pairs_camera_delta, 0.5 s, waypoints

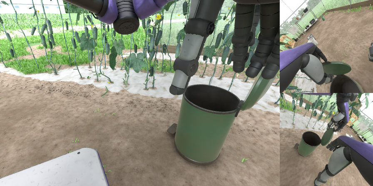R 157 -42 286, 0 86 51, 88 -24 41, 168, tips 26 -19 216, 37 182 218, 7 183 219, -22 184 213, -49 181 180. L 409 -163 436, -2 85 52, -93 -21 31, 51, tips 26 -28 217, 26 -135 219, 11 -76 130, -17 -71 116, -37 -69 104. Camera 688, 0 -86 -51

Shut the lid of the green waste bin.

R: position x=+0 y=-1 z=+0 rotation rx=+0.0 ry=+0.0 rz=-0.1 thumb thumb_x=+0 thumb_y=+0 thumb_z=+0 index index_x=+0 index_y=+0 index_z=+0 middle middle_x=+0 middle_y=+0 middle_z=+0 ring ring_x=+0 ring_y=+0 ring_z=+0 little little_x=+0 little_y=+0 little_z=+0 | L: position x=-79 y=-30 z=+66 rotation rx=-0.8 ry=+0.4 rz=-0.8 grip=-1 thumb thumb_x=+1 thumb_y=+0 thumb_z=+0 index index_x=+1 index_y=+0 index_z=+1 middle middle_x=+0 middle_y=+0 middle_z=-1 ring ring_x=+0 ring_y=+0 ring_z=+0 little little_x=+0 little_y=+0 little_z=-1
